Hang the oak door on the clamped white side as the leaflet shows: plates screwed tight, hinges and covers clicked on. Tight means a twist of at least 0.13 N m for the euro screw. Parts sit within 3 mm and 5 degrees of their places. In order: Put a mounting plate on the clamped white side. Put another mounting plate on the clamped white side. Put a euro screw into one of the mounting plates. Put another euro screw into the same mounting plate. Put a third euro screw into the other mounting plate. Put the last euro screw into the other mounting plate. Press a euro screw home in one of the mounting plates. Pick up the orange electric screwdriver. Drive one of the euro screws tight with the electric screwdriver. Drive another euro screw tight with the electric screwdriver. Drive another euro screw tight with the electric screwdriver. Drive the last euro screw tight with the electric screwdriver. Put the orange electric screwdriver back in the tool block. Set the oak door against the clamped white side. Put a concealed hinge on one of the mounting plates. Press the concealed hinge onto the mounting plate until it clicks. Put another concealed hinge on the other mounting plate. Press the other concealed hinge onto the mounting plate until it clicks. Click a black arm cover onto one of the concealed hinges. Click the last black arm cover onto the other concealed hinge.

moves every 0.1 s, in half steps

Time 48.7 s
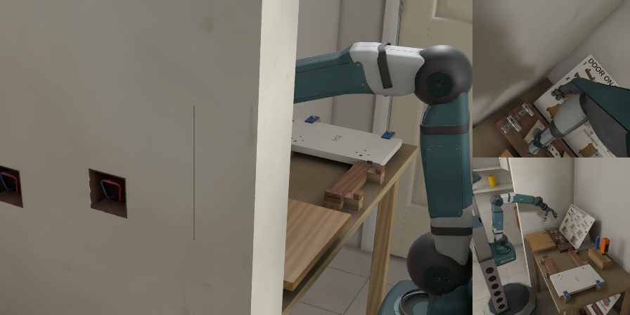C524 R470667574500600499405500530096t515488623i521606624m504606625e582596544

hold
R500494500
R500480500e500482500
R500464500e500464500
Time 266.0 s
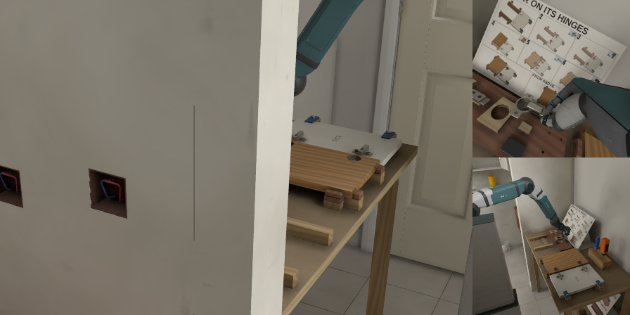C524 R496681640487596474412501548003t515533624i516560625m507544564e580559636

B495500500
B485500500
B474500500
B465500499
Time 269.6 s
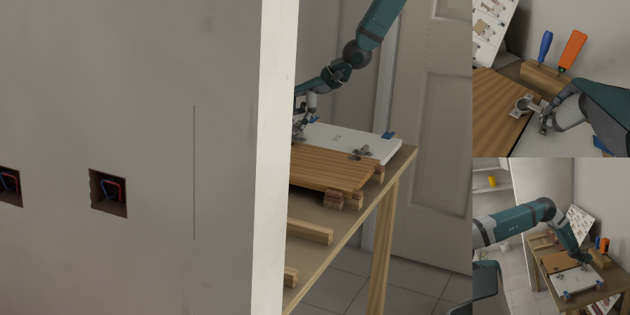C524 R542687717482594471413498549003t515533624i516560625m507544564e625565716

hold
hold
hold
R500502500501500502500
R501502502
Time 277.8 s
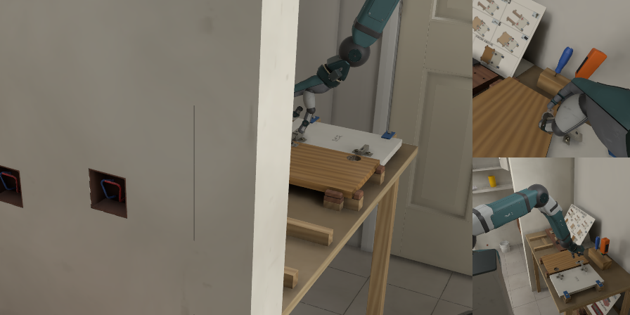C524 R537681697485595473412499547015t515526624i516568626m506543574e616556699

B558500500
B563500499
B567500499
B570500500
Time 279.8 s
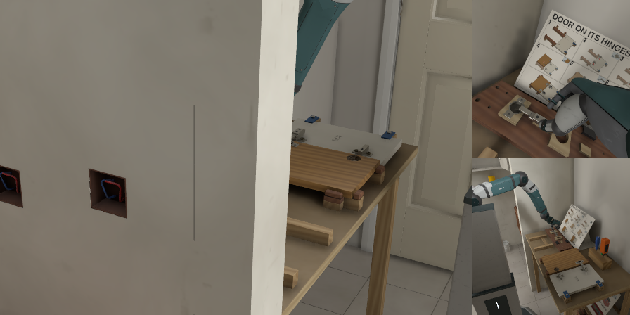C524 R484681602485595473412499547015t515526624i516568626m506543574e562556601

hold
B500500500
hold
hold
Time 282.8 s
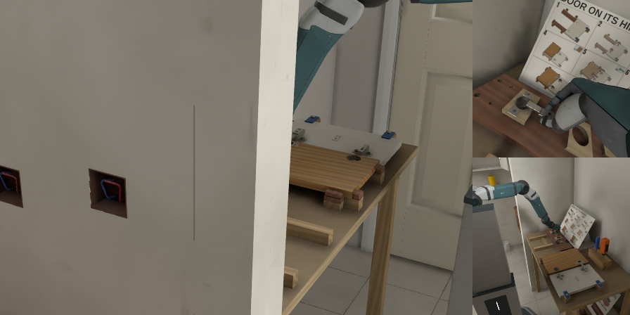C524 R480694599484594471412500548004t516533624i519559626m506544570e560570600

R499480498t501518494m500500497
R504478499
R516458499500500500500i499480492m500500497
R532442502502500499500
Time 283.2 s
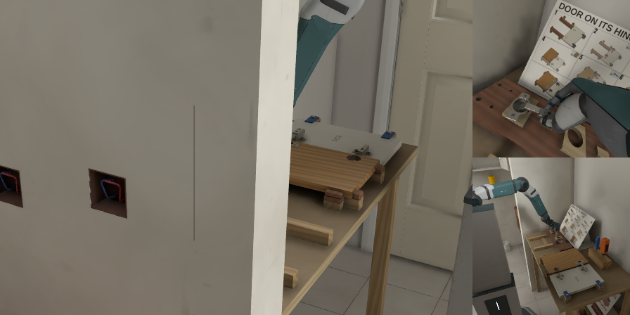C524 R481688599484595471412500547003t515533624i519559626m506544566e561563600

R556456505t503518494m500500497
R578480506503498497500
R588494507503498497500
R588496507503500497500t503518494m500501499
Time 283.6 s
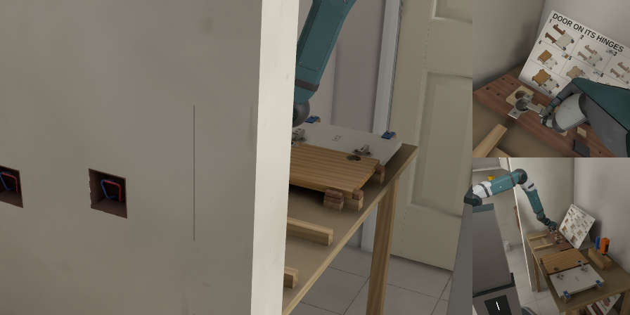C524 R496682601485595473412499547004t515533624i516559626m506544564e563551601

R588496507503500497500
R591498508503500497500
R591498508503500497500
R587496508503500497500
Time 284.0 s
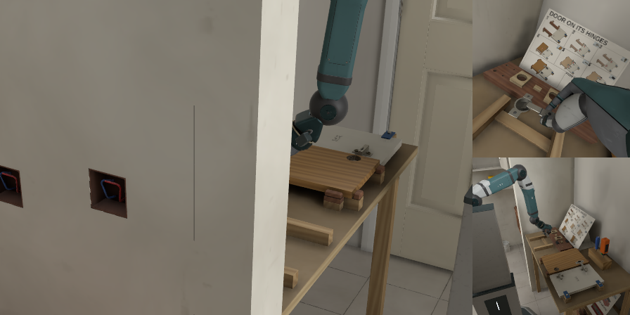C524 R515681603487596476412500547004t516533624i516559626m506545563e565545604

R571496506
R552498504501500497500
R528500501
hold
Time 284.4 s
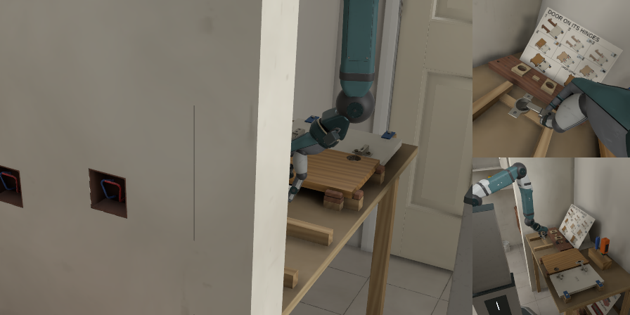C524 R527681604488597477412500547004t516533624i516559626m506545563e566543605

hold
hold
hold
B496500500
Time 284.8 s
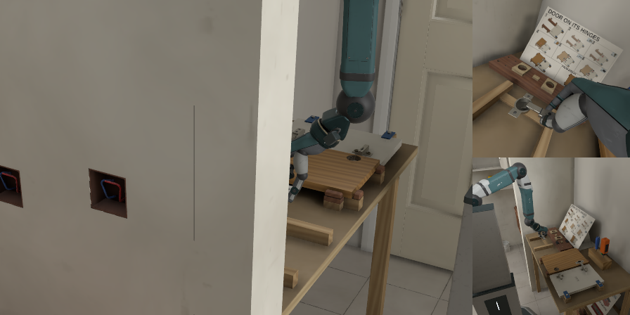C524 R527681604488597477412500547004t516533624i516559626m506545563e566543605

B488500500
B478500500
B468500500
B460500500
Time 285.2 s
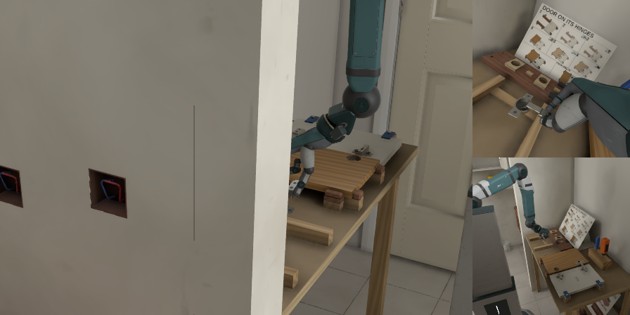C524 R531681612488597477412500547004t516533624i516559626m506545563e570543613

B453500499
B446500499
B440500499
B435500500
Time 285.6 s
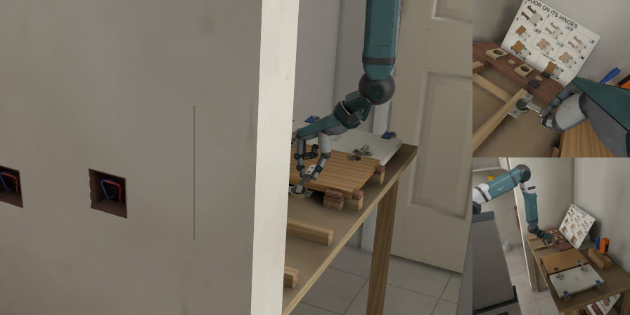C524 R543681634488597477412500547004t516533624i516559626m506545563e581543632

B432500500
B430500500
B429500499
B429500499
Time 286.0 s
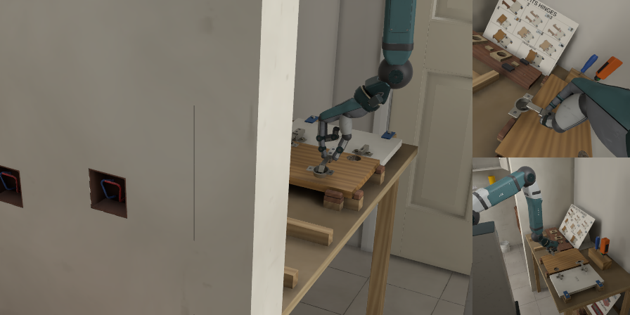C524 R558681660488597477412500547004t516533624i516559626m506545563e596543658

B431500499
B434500499
R500500500 B438500499
B443500500
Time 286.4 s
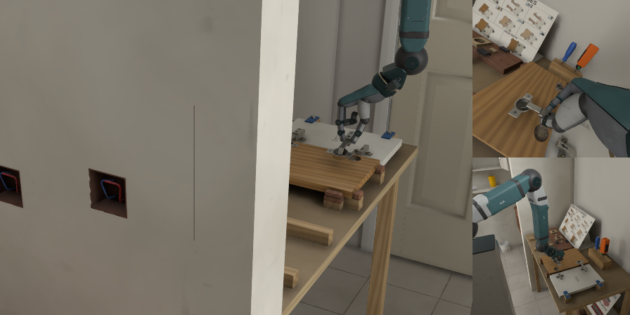C524 R572681685488597477412500547004t516533624i516559626m506545563e609543683

B449500500
B457500500
B465500500
B473500500
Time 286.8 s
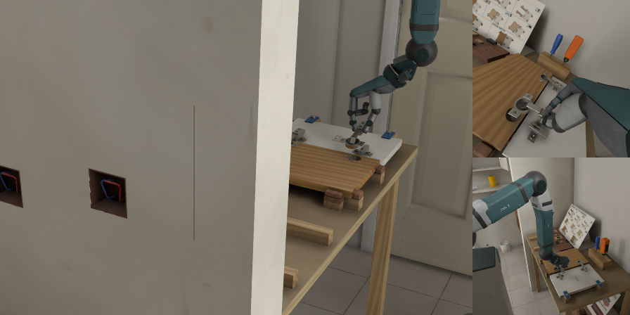C524 R581681700488597477412500547004t516533624i516559626m506545563e619543699

B482500500
B492500500
hold
hold
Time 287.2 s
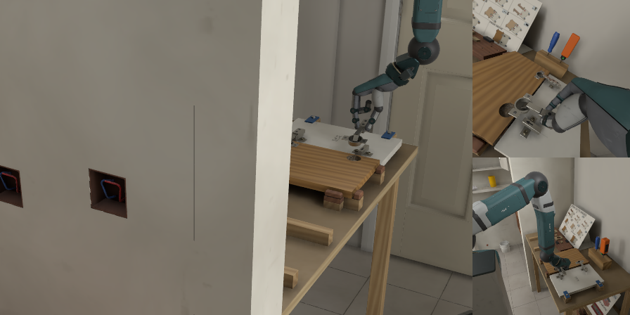C524 R582681703488597477412500547004t516533624i516559626m506545563e621543704

hold
hold
hold
hold
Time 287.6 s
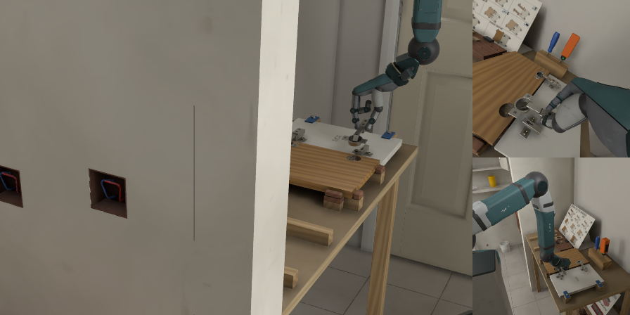C524 R582681703488597477412500547004t516533624i516559626m506545563e621543703

hold
hold
hold
hold
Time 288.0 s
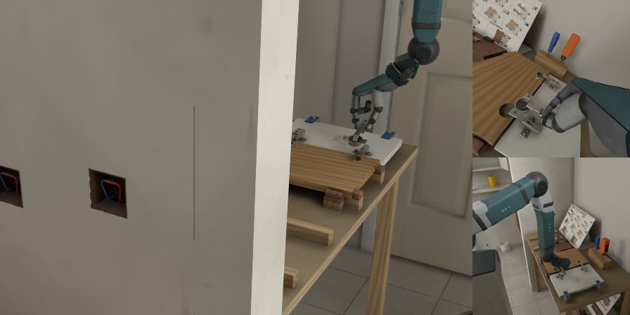C524 R582681703488597477412500547004t516533624i516559626m506545563e621543703

R501508483497500505500
R500514466494502508500
R500520466492502509500
R500520473494502508500
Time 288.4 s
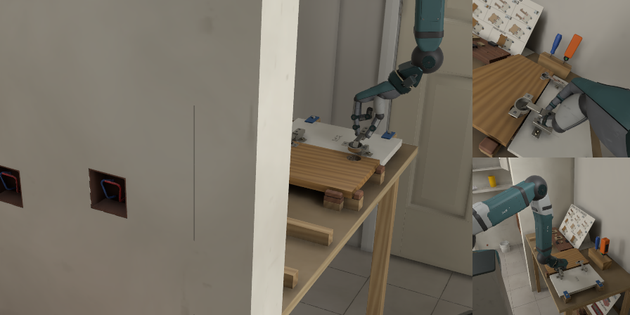C524 R582684697483595474412498548004t516533624i516559626m506545563e619547701

R499518485
R500516494
R499510498
hold
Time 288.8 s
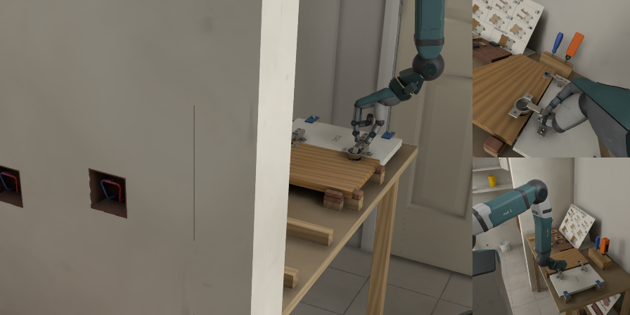C524 R582687696482594473413497548004t516533624i516559626m506545563e618551699

hold
hold
hold
R502500499
R502502499501500502500
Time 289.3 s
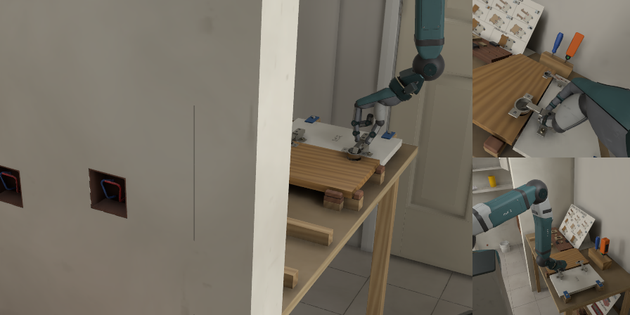C524 R582687696482594473413497548004t516533624i516559626m506545563e618551699

R502504499
R500506500
R500506500
R500506500
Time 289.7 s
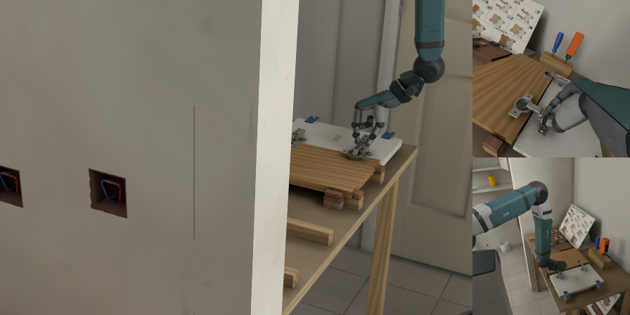C524 R582688696481594473413496548004t516533624i516559626m506545563e618552699

R499504498
R499504496
hold
R497504499500500500500
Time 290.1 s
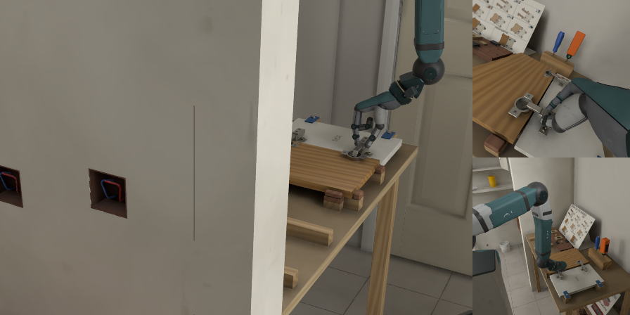C524 R582689695481594473412496548004t516533624i516559626m506545563e618553699

R498506501
R500510500
R500510500
R500510500
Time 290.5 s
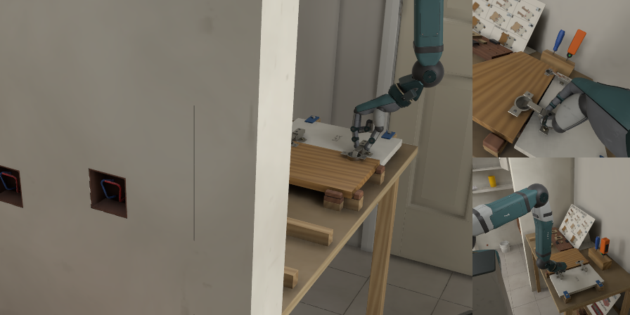C524 R582691696481594473412496548004t515533624i516559626m506545563e617555699

R500510500
R501510502
hold
hold
hold
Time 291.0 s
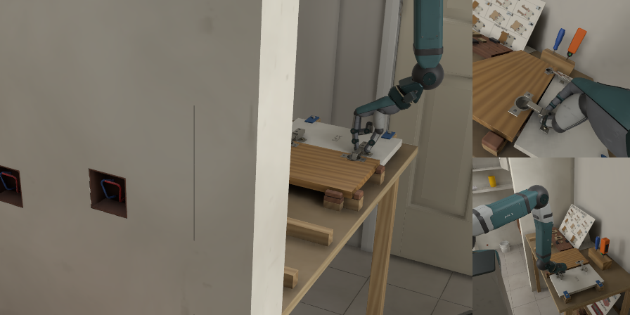C524 R582692696481594473413496548004t516533624i516559626m506545563e617557699

R500500500
hold
hold
hold
R500500500t501518493
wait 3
Rt501517495i503482493
Rt500508498i501491497
R500502500t500499500i500501500
Rt500498500i500502500
R500498500t500496500i499504500
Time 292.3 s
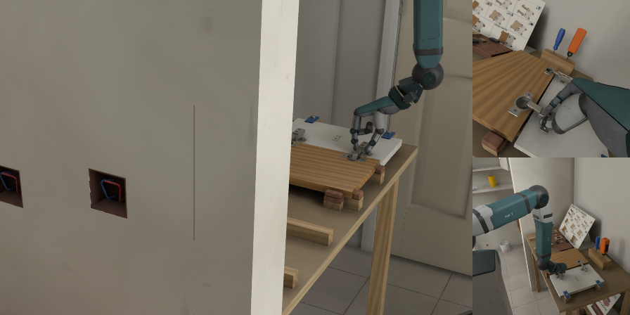C524 R582692696481594473413496548007t515530624i516561626m506545563e617557699

R500490500t500492500i499510499m500500502
R501480502m500497504
R501474504500502500500t500498500i500505499m500499507
R500474506m500500504
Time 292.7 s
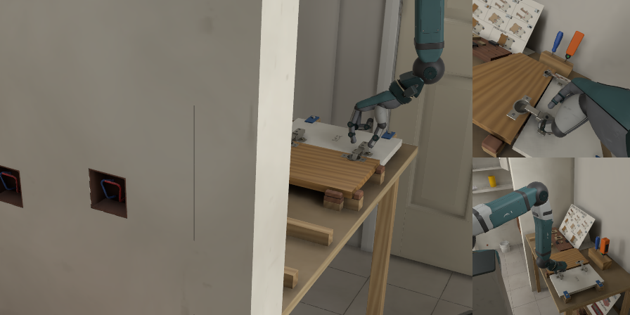C524 R582688696481594473413496549017t515524624i515569625m506543568e618553700

R497482516500504500500i500499500m500500503
R497494524500506500500m500500502
R497500528500508500500m500500502
R497502528500506500500i500499500m500500502
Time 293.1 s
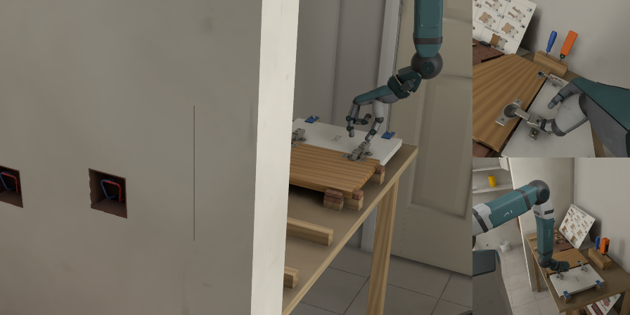C524 R581686701480594473415496552015t515526624i515569625m506543570e619551703

R496506520500504500500m500500502
R497512511m500500502
R499514504m500500502
R501514502500500500500
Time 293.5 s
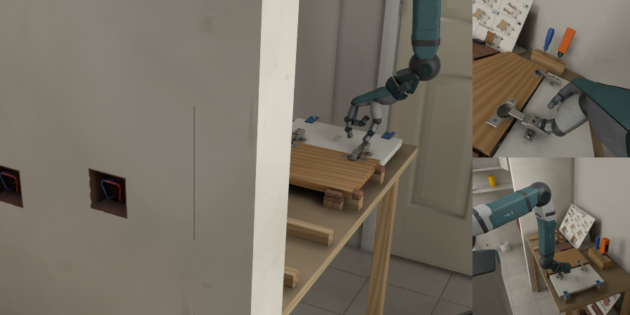C524 R580688703479594474416496554015t516526624i515568625m507543573e618553704

R503516501m500501502
R501520502
R498522501t498499501
R498522501
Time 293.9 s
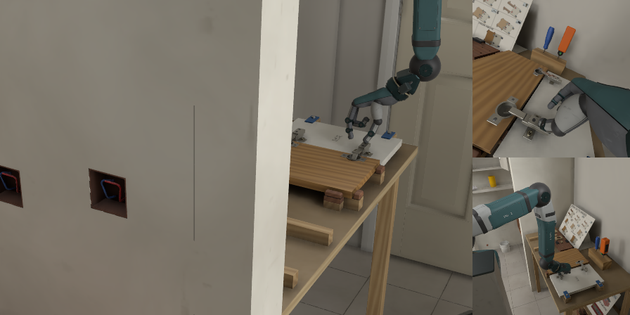C524 R581689703480594474416497554014t516527624i515568625m507544574e618553704

hold
Rt497498501
R497514503t497497501
R497506503
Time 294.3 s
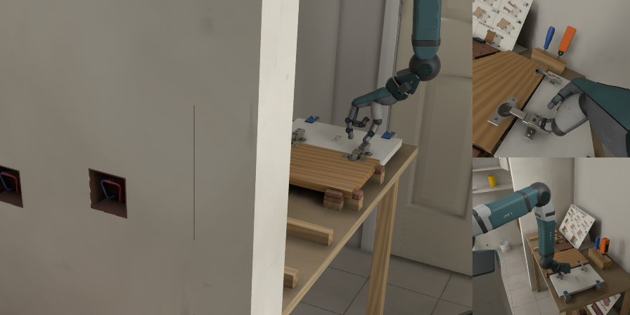C524 R581689703480594473416497554014t516527624i515568625m507544574e618553704

Rt497496501
R501506502t498497501
Rt498498501
hold
R501506502t498496501i500501500
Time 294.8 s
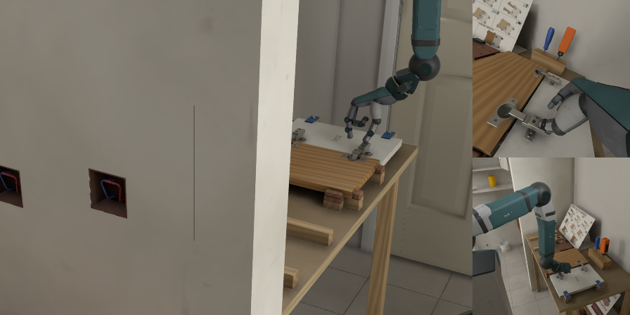C524 R580688703479594474416497554015t515526625i515568625m507544574e618553704

R501494502
R496482501t498495500
R466472500500498500500t500499500
R432470497499496498500t501501499
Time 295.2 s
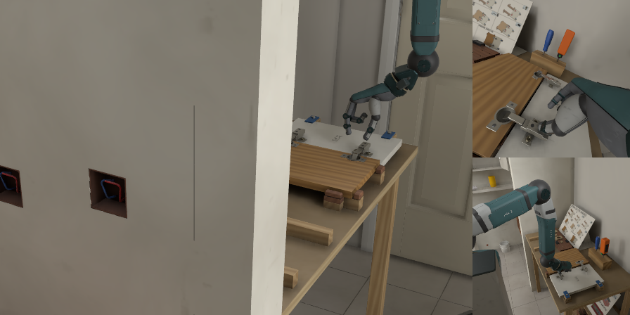C524 R578685703480594474416497554020t513522625i515569625m507544574e619550704

R406480497501496497500t502502499
R396492498501494497500
R394498499t501501500
R396496498499496498500
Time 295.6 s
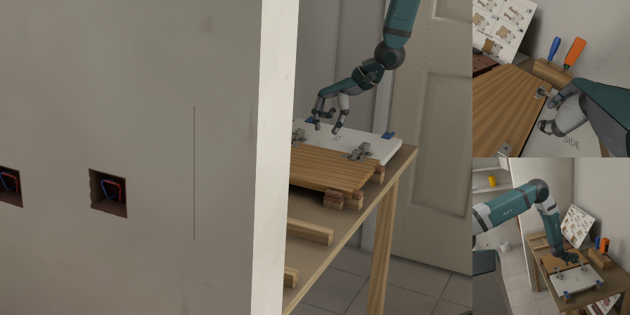C524 R557683703482595473414498550018t515524624i515569625m507544574e619550702

R396496498501496497500
R394496499501496497500
R394498499500496500500
R405498497500496500500
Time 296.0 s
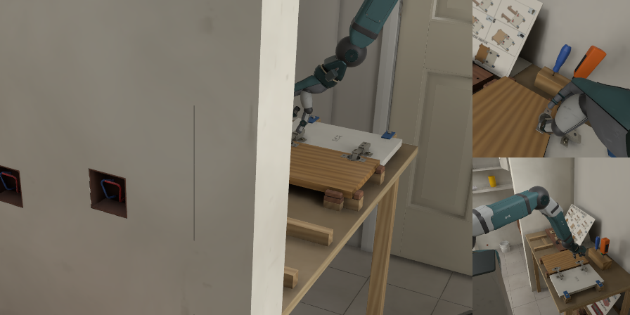C524 R534682702485595473412500548017t515524624i515569625m507544574e617559700

R441498498500498500500
R479498500
hold
hold
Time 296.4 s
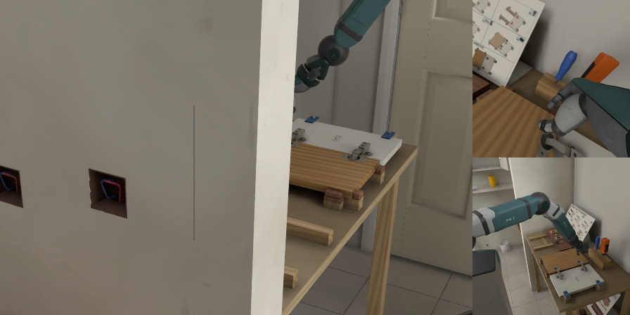C524 R527682701486595473412500547017t515524624i515569625m507544574e616564699

B501500500
B507500500
B518500500
B532500500
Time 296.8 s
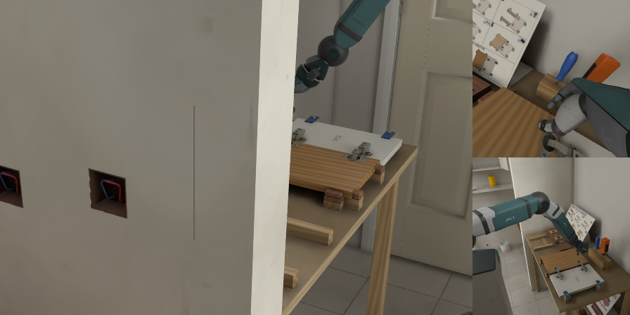C524 R525682699485595473412500547017t515524624i515569625m507544574e614564696

B544500501
B554500501
B560500501
B563500500
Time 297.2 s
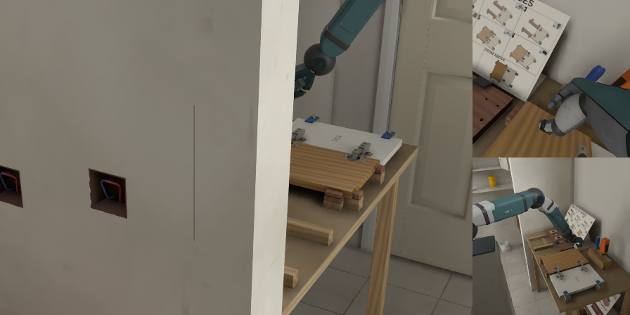C524 R515682679486595473412500547017t515524624i515569625m507544574e604564677

B564500500
B562500500
B556500501
B547500501
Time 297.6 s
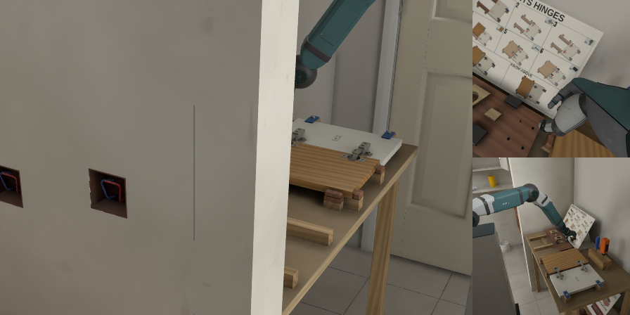C524 R502682656486595473412500547017t515524624i515569625m507544574e591564655

B536500500
B523500500
B510500500
hold
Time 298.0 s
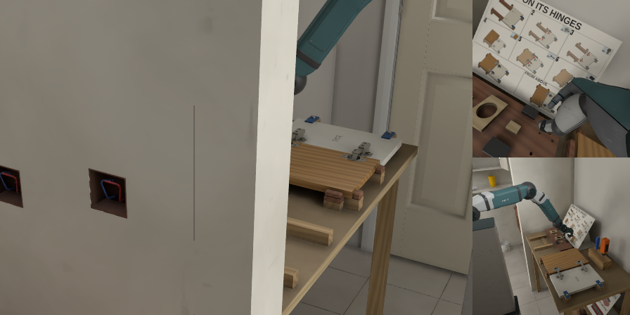C524 R496682647486595473412500547017t515524624i515569625m507544574e586564645

hold
hold
hold
hold
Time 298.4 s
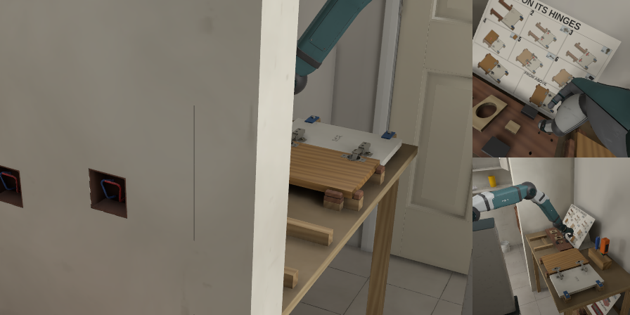C524 R497682647486595473412500547017t515524624i515569625m507544574e586564645

hold
hold
R500500500
hold
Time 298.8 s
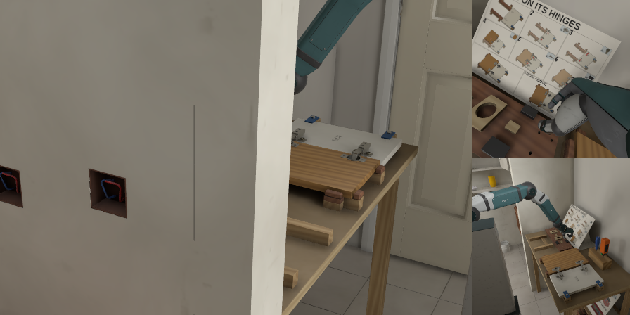C524 R497682647486595473412500547017t515524624i515569625m507544574e586564646

hold
R477528487498500501500
R455554472494500502500
R460558473
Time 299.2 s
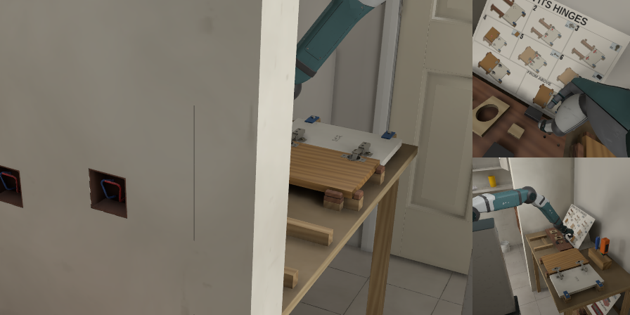C524 R492687644485595471412501547017t515524624i515569625m507544574e585573644

R477542482
R492528488
R498520492
R496516495501500502500
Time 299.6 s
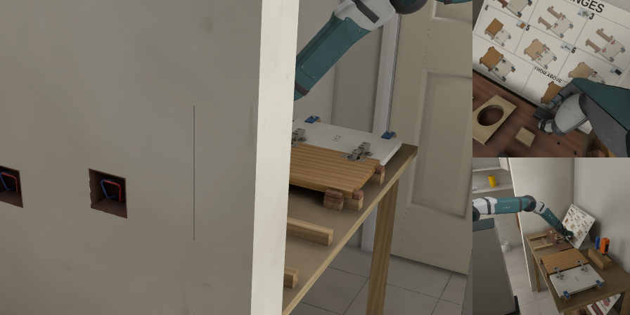C524 R489694641485594470411501546017t515524624i515569625m507544574e586584642

R497510497
R499506498
R500500500
hold
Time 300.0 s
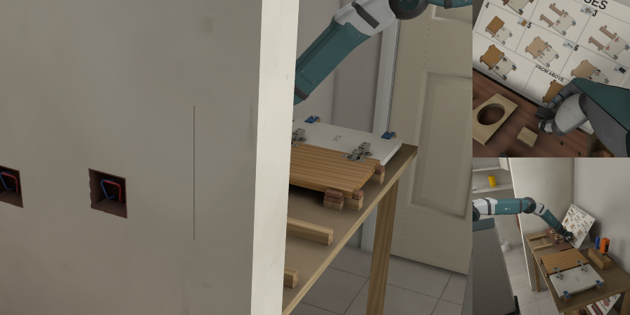C524 R488696641485594470411500546017t515524624i515569625m507544574e586586642

hold
Rt500505500i500496500
hold
Rt500505500i500496500
Rt500505500i500495500
